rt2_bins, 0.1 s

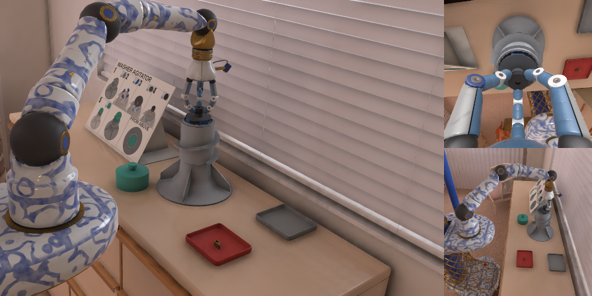R 605 202 269, 1 1 -100, -58 -81 -1, 25, tips 0 -20 146, 17 10 146, -19 11 145. Base. Camera -245 -929 741, 59 71 -39, 78 -62 7

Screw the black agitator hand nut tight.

0 128 128 128 128 128 90 236 128 128 128 128 128 128 128 128 128 128 128 128
